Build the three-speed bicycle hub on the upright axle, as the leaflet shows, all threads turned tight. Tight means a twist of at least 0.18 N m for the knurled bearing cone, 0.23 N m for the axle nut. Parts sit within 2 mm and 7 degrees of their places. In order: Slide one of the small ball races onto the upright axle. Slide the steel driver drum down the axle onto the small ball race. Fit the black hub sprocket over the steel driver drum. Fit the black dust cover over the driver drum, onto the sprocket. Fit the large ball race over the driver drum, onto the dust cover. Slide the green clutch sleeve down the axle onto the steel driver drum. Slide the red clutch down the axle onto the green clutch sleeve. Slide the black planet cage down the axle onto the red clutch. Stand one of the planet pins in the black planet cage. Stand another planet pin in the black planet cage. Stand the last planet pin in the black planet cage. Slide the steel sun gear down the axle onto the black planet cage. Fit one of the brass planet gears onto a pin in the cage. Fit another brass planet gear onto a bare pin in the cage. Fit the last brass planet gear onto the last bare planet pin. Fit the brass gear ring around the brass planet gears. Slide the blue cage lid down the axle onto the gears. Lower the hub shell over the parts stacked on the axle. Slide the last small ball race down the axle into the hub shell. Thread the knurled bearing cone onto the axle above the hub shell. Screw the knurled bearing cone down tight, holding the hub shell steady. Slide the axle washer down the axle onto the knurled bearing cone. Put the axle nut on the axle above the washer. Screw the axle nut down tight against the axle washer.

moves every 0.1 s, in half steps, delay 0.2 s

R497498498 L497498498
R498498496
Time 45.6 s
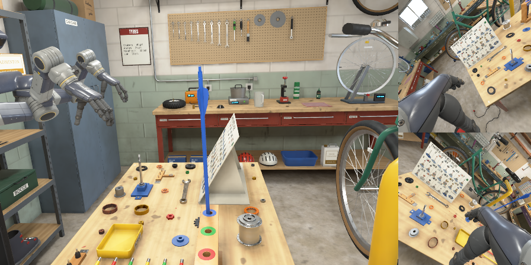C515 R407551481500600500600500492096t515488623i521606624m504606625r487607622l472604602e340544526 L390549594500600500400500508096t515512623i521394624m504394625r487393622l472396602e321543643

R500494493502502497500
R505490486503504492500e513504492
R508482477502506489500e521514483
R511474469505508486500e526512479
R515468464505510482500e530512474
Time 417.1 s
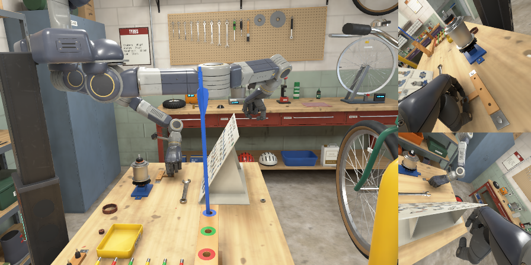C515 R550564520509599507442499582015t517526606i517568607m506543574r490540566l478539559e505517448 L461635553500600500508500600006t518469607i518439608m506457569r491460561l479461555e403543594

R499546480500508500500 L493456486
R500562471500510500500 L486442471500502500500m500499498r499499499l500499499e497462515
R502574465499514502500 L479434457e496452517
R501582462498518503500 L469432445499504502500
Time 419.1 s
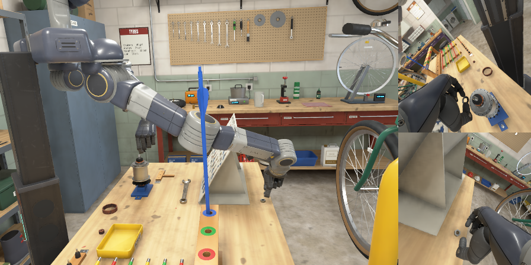C515 R555627486484599504523499597015t517526606i517568607m506543574r490540566l478539559e494550429 L439593518500600500508500600006t518469607i518439608m506456564r490458558l478459552e401512600

hold
hold
R497496501
L494500501
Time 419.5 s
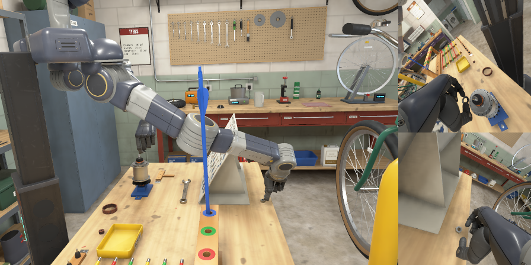C515 R555628484482598505528500596015t517526606i517568607m506543574r490540566l478539559e493551428 L439593518500600500508500600006t518469607i518439608m506456564r490458558l478459552e401512600

L487500501501500498500
L480502501
L477504502501500498500
L477506502502500497500
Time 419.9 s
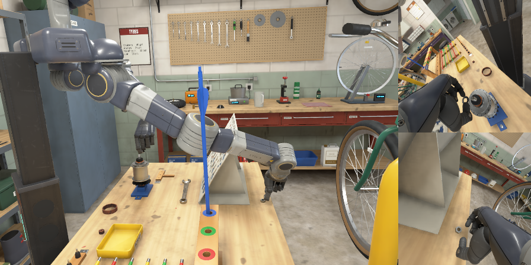C515 R555628484482598505528500596015t517526606i517568607m506543574r490540566l478539559e493551428 L437593518501600500508500600006t518469607i518439608m506456564r490458558l478459552e401512601

L484508502
L493508500
L497508498
L498508499t498497498
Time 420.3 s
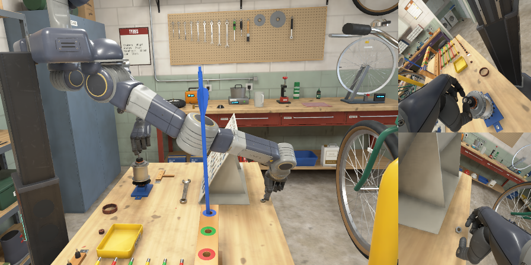C515 R555628484482598505528500596015t517526606i517568607m506543574r490540566l478539559e493551428 L434595518502600501508499600006t518469607i518439608m506456564r490458558l478459552e399511601

L498510499
L497508501
L496504499
hold
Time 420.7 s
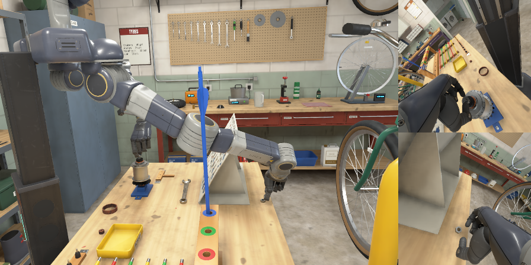C515 R555628484482598505528500596015t517526606i517568607m506543574r490540566l478539559e493551428 L434597518502600501508499600006t516469607i518439608m506456564r490458558l478459552e400513601

hold
hold
L497504501
L497510501
L497512501
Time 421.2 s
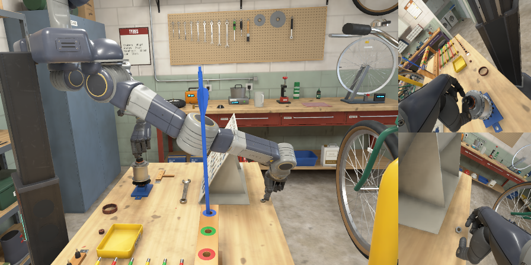C515 R555628484482598505528500596015t517526606i517568607m506543574r490540566l478539559e493551428 L434597518502600501508499600006t516469607i518439608m506456564r490458558l478459552e400513601

L497508501t501498499i501505498e504500498
Re503496502 L497504501t500499499i500502499
Lt500501500i500499500
Lt500502500i500498500
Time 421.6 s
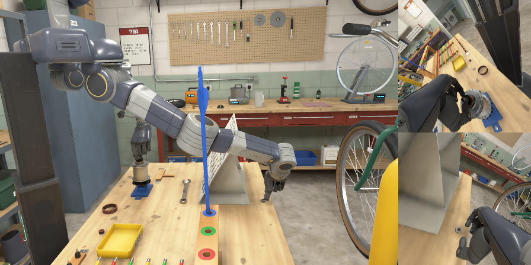C515 R555628484482598505528500596015t517526606i517568607m506543574r490540566l478539559e493551428 L434599518502600501508499600006t516469607i518439608m506456564r490458558l478459552e400514601

Lt500504500i500496500
Lt500507500i499492500m500501503r500500502l500500502
Lt500505500m500500506r500501504l500500503
Lm500500506l500502505
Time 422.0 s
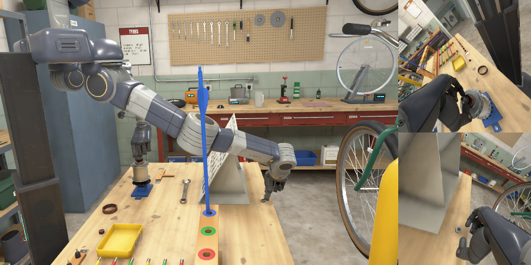C515 R555628484482598505528500596015t517526606i517568607m506543574r490540566l478539559e493550428 L434600518502600501508499600009t516471607i518437608m506456564r490458558l478459552e401514601

Lt501501500m500500506l500501503
Lm500500504r500500502
Lm500500503r500500502l500500502
hold
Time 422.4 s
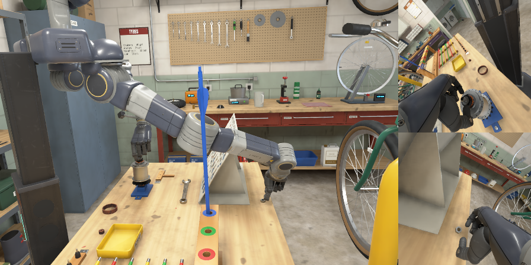C515 R555628484482598505528500596015t517526606i517568607m506543574r490540566l478539559e493550428 L434600518502600501508499600017t516476607i517430608m506456572r490459562l478460557e401514601

Lm500500501r500500502
Lr500500502
Ll501501501
Lr500500502
R494506506 Lr500501501
R491514513500502500500
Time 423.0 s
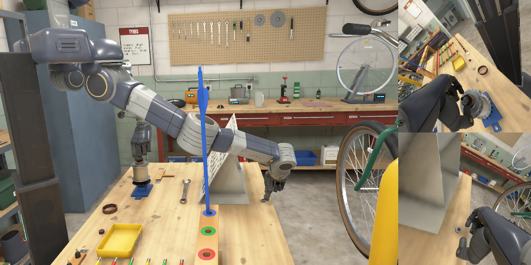C515 R555628484482598505528500596015t517526606i517568607m506543574r490540566l478539559e493550428 L434600518502600501508499600018t517476607i517430608m506456574r490459565l479461559e401514601

R488524518500504500500
R488528518501504498500
R492528512
R496522502
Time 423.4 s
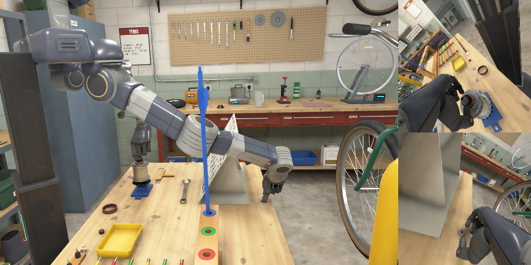C515 R553633487482598506530500595015t517526606i517568607m506543574r490540566l478539559e493552429 L434600518502600501508499600018t517476607i517430608m506456574r490460566l479461560e401514601

R496510499
R497500501
Rt501504500i501496500
Rt501505500i501495500
